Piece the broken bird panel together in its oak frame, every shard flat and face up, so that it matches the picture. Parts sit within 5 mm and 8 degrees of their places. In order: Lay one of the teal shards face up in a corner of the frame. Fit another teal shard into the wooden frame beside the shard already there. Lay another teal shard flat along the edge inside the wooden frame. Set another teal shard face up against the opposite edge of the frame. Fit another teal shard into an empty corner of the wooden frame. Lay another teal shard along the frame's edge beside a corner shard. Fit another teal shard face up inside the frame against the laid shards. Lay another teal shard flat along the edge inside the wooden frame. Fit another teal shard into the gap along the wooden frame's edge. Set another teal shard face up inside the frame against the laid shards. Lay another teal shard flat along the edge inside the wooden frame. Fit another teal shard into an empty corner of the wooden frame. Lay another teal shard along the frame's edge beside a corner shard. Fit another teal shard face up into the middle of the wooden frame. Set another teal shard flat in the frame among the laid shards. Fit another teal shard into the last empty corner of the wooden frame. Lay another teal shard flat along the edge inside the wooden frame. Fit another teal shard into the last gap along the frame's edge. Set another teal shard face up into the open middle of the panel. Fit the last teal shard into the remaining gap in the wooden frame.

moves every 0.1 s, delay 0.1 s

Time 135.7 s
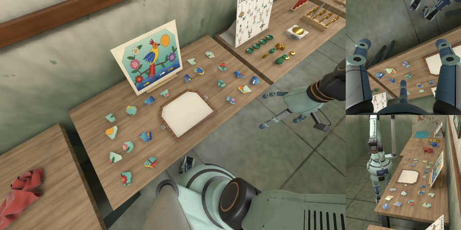C569 R600611294500600500406500534142t500418647i571541647m429541647e556503235 E520569

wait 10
B500500503
B500501510
B500502519
B501503529
B501503538
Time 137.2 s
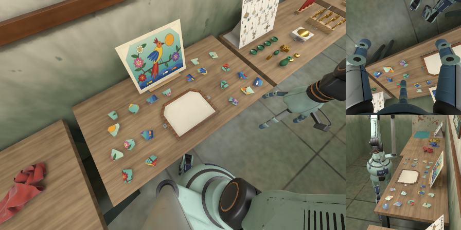C569 R600611294500600500406500534142t500418647i571541647m429541647e556503235 E520569

B501504547
B501505555
B501505562
B501506568
B501506573
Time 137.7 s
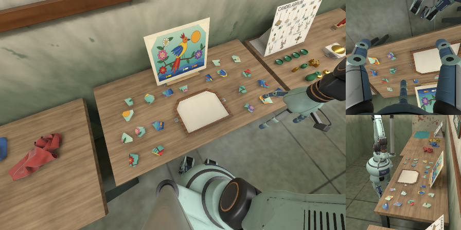C569 R600611294500600500406500534142t500418647i571541647m429541647e556503235 E520569

B501506576
B501507578
B501507579
B501507579
B502507578
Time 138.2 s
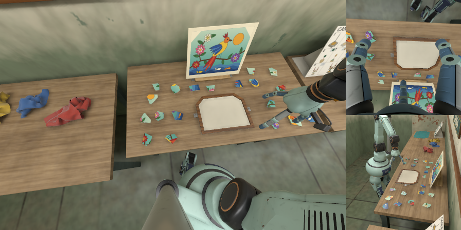C569 R600611294500600500406500534142t500418647i571541647m429541647e556503235 E520569

B502506576
B501506572
B501506569
B501506563
B501505555
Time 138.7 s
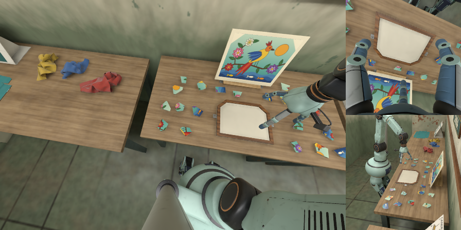C569 R600611294500600500406500534142t500418647i571541647m429541647e556503235 E520569

B501504548
B501503540
B500502531
B500502521
B500501512
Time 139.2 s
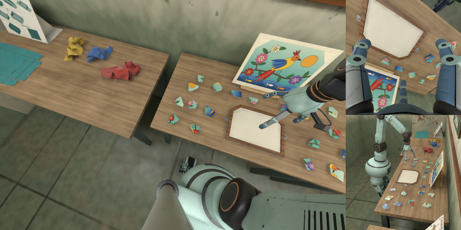C569 R600611294500600500406500534142t500418647i571541647m429541647e555503235 E520569

hold
hold
hold
hold
hold
R500502500
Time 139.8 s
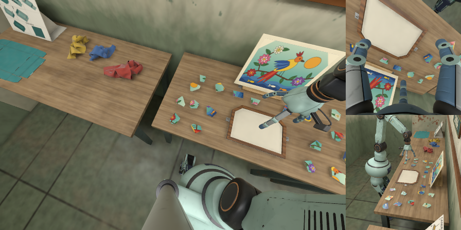C569 R600611294500600500406500534142t500418647i571541647m429541647e556503235 E520569

R500508499e500507500
R499515499e499516499
R499521498e499524499
R500523498500500500500e499525500
R500524500e500524501
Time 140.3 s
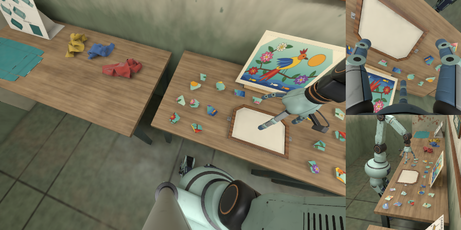C569 R599612293500600500406500534142t500418647i571541647m429541647e556505235 E520569

R501521502e499522500
R501519502e499521499
R500519500e499521499
R500519500e499521499
R500520501e499521500
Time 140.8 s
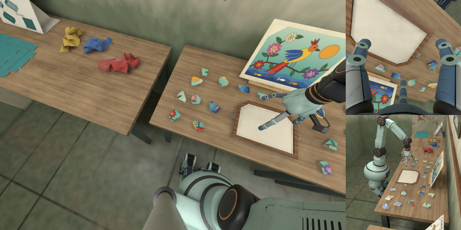C569 R599612293500600500406500534142t500418647i571541647m429541647e555505234 E520569

R500521501e500520500
R500520501e500519500
R500516500e498518499
R500511500e497516497
hold
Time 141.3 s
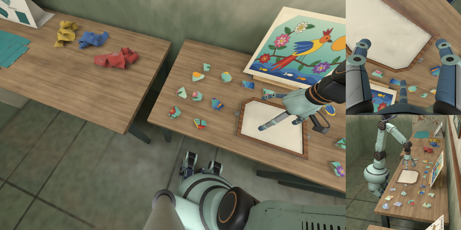C569 R599612292500600500406500534142t500418647i571541647m429541647e554505233 E520569

hold
hold
R500501500500500500500
hold
E496498
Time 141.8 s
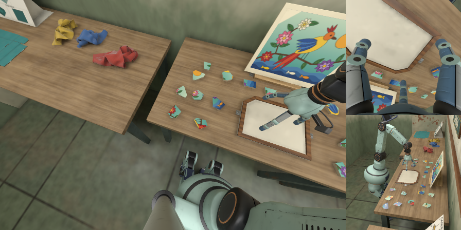C569 R599611292500600500406500534142t500418647i571541647m429541647e554504233 E520569

E476489
E445475
E415462
E400455
E407458
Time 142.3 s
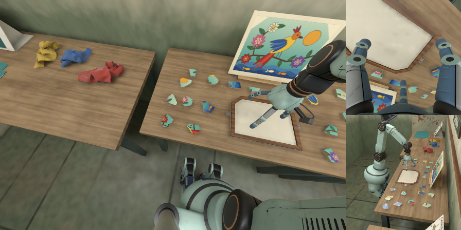C562 R582612313500600500401500510142t500418647i571541647m429541647e553506245 E506562

E434470
hold
hold
hold
hold
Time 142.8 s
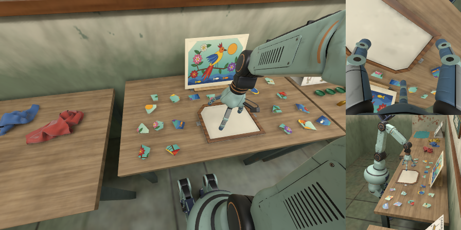C555 R556615332500600500402500482142t500418647i571541647m429541647e548508258 E490555

hold
hold
R495501501500504500500t500502500i498499500m502499500
R488502503500509500500t500512500i490494500m510494500
R479503505500516500500i490494500m510494500
R470505507500523500500t500510499i491495499m509495499
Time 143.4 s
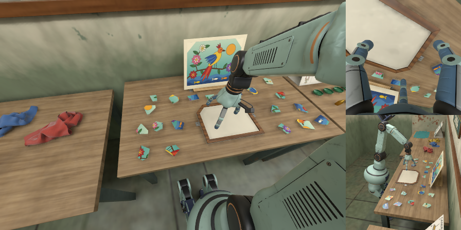C555 R551615333500600500400500496127t500428647i562536647m438536647e547508259 E490555

R462506508500529500500t500507499i491495499m509495499
R457506509500533500500t500505500i490495500m510495500
R455506509501534500500t500505500i489494500m511494500
R455507509501535501500t500506500i489494500m511494500
R455506509500535501500t500508500i490494500m510494500
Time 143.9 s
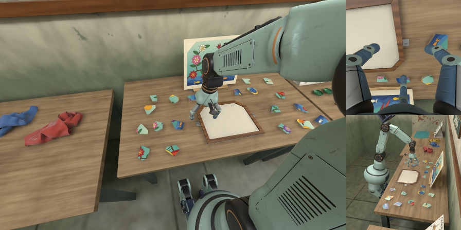C555 R528619338501600501416500554098t500438646i547528647m453527647e544510266 E490555

R455506510500535501500t500509500i496497500m504497500
R456507510500535501500t500509500i496497500m504497500
R455507510500535501500t500509500i496498500m504498500
R455507510501535501500t500508500
R455507509501536501500t500502500i493496499m507496499
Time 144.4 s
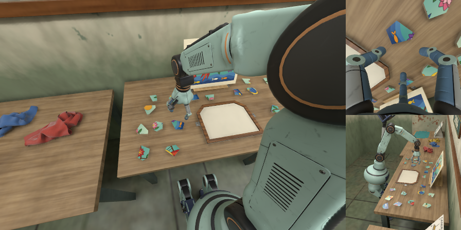C555 R503622343501600500466500594077t500452646i540523647m460523647e536516276 E490555

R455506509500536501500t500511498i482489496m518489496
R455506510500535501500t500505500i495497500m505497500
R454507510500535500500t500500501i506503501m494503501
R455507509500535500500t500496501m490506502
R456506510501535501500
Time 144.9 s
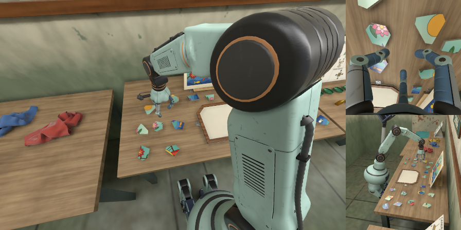C555 R478626348501600499532500595069t500456647i536521646m464521646e524524286 E490555

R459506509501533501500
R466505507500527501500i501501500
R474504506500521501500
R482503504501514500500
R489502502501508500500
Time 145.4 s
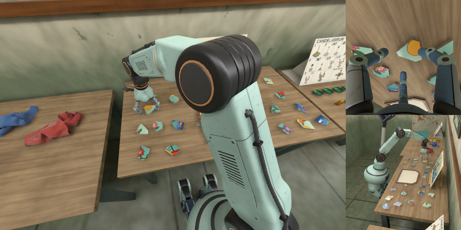C555 R461628352501600500571500571073t500455647i538522646m462522647e514533292 E490555

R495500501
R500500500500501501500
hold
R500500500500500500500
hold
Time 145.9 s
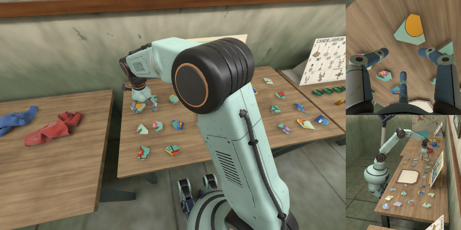C555 R460628352500600500573500568073t500455647i538522646m462522647e513533292 E490555

R498501502
R486502510
R473504517
R470509518
R476513515500501500500
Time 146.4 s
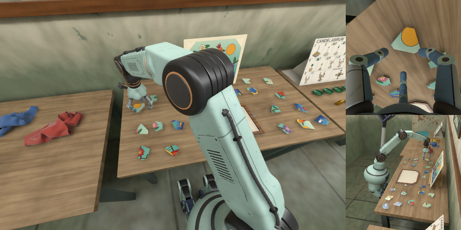C555 R451630358500600500573500568073t500455647i538522646m462522647e507542297 E490555

R487509508
R496503502
R500500500
hold
hold
R500503500
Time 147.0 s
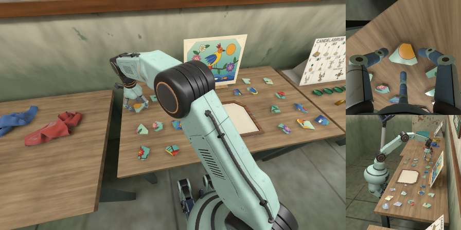C555 R447632360500600500574500567073t500455647i538522646m462522647e504546299 E490555

R500505500500500501500
R500505500
R500505500
R500505500
R500504500
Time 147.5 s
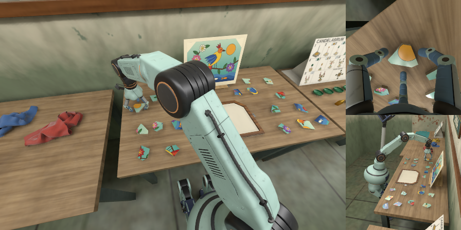C555 R447635360499600500574501567073t500455647i538522646m462522647e504547299 E490555

R500503500
R500503500
R500503500
R500502500
R500502500
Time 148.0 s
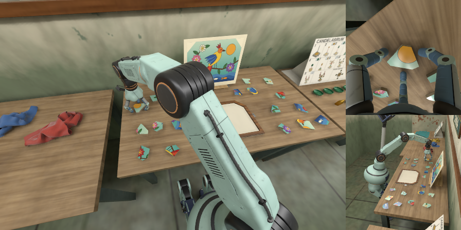C555 R447637360499600500574501567073t500455647i538522646m462522647e503547299 E490555

R500502500
R500500500
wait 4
Rm499501500
Rt500502500i498499500m502499500
Rt500512500i490494500m510494500
R500501500t500512500i490494500
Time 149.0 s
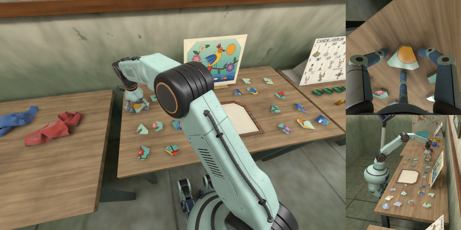C555 R447637360499600500574501567067t500459647i536521646m464521647e503547299 E490555

Rt500512500i490494500m510494500
Rt500504499i495497499m506497499
Rt500512496i485491494m515491494
Rt500519492i475485488m523487489
R500501500t500522491i472483486m525486487
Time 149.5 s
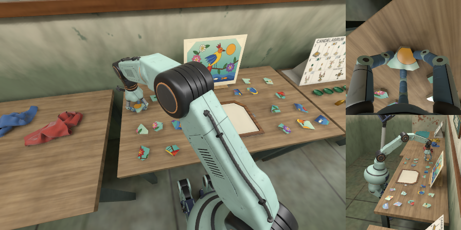C555 R447637360499600500574501567046t500469646i527516646m474515645e503548299 E490555

Ri473484486
R500500500
R500493500
R500485500i474483486
R505484500501498500500
R513491499500496500500
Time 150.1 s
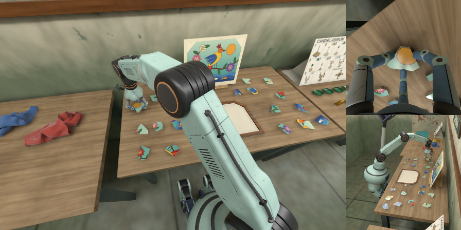C555 R447633360499600500574501568045t500470646i527516645m474515645e505545298 E490555

R525495500500493499500
R537496500500490499500
R549495499501486499500
R557495499501484499500
R562495499501482499500
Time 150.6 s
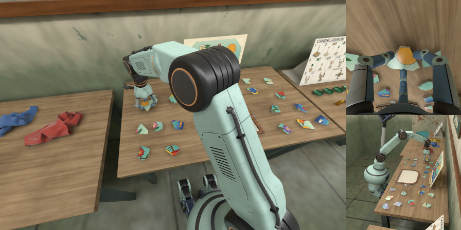C555 R466631360500600502559499580045t500470646i527515645m474515645e517533295 E490555

R562496499500482499500
R562497499500482498500
R561498499501483498500
R561498499501483498500
R562498499500482498500
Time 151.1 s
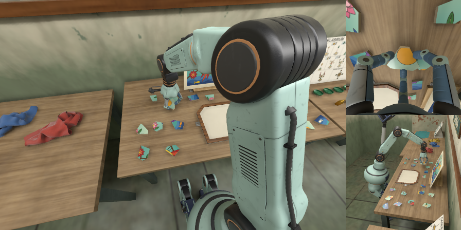C555 R501629359501600503530496595045t500470646i527515645m474515645e533523288 E490555

R560498500500482498500
R561498500500483498500
R562498499500483497500
R561498499501482497500
R561499500501482498500
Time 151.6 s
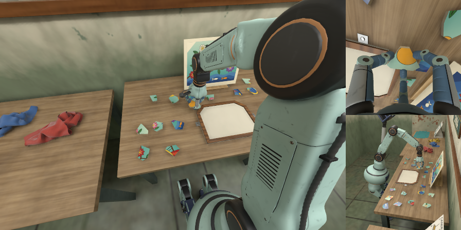C555 R535628359503600505496495600045t500470646i527515645m475515645e544518283 E490555

R561499500500483498500
R562499500500482497500
R561500499500482497500
R561501499500483497500
R559502500500483497500
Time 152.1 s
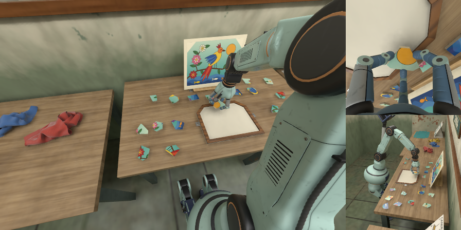C555 R569628359504600507463495593045t500470646i527515645m475515645e553518284 E490555

R550502500500485497500
R541502500500488498500
R528502500500492498500i474482486m523486489
R518502500500495498500
R508501500
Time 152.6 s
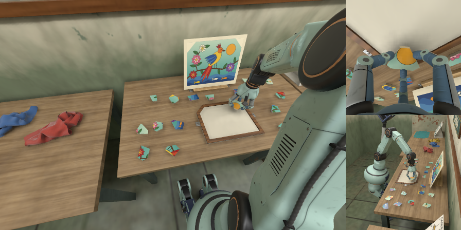C555 R591629359506600508443497582045t500469646i528515645m475515645e560520286 E490555

hold
hold
R499504502500501500500
R500509503500502500500
R500511502
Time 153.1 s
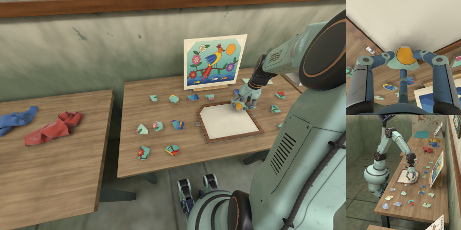C555 R592631359506600508443497582045t500469646i528515645m475515645e560521288 E490555

R500510501
R500507500
R500504500500500501500t500516494i480487491m517490493
Rt500506498i493495498m506496498
Rt500499500i501500500m499500500
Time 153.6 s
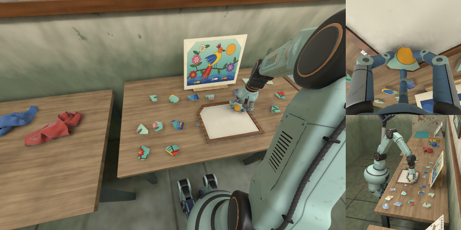C555 R592635360506600508444497583045t500469646i528515646m475515645e561523289 E490555

Rt500497500i502501500m497501500
Rm498501500
hold
hold
hold
R501500502m499501500
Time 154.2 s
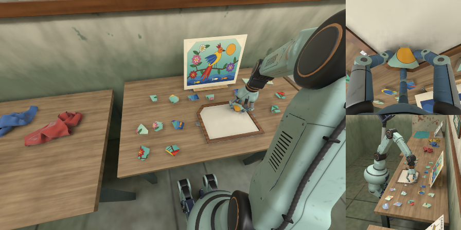C555 R592634360506600508444497583051t500466646i530516646m472516645e561523289 E490555

R502500503t500499500i501501500m498501500
R503500503
R502500503
R501500502
Ri499500500
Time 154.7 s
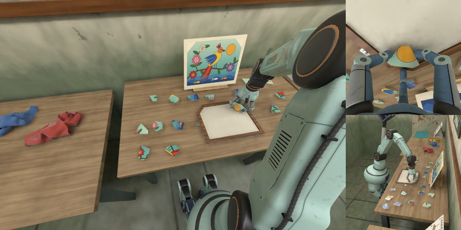C555 R593634361505600508444497583055t500465646i532517646m470517646e562523290 E490555

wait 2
R499492499
R498486499t500499501i500501501m499501501
R493488500499499500500t500508499i489495498m510494498
R485493502499498500500t500517495i478488492m521488492
R472494505499495500500t500504499i495497499m504498499
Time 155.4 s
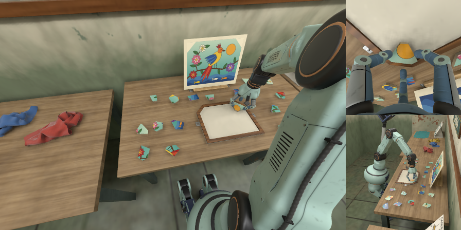C555 R591630361505600507443497582044t500469646i526515645m475514645e560522288 E490555

R460492506499493500500t500493502i508504503m492505503
R451493508499491500500t500490503
R445495509499490500500
R442496509498490500500
R440498509498490501500i501501500
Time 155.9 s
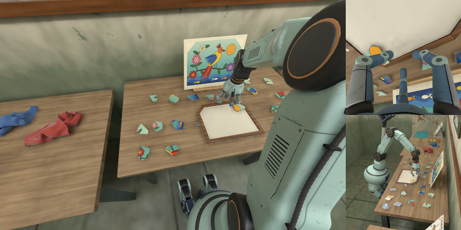C555 R566627365505600506432499573050t500466646i529516647m472516646e551520287 E490555

R441500509499490501500
R442500510499489501500
R442500510499489501500
R442501509499490502500
R442501509498490502500
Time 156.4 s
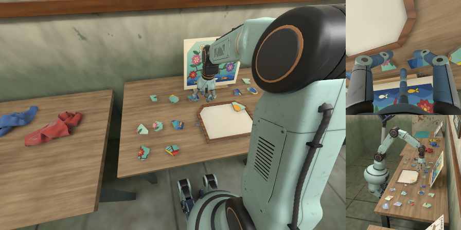C555 R533626370504600504418501558051t500466646i529517647m471517646e541524292 E490555

R441501509498490501500
R441502510499490501500
R441502509499489501500
R442503509499489501500
R441504509499490502500
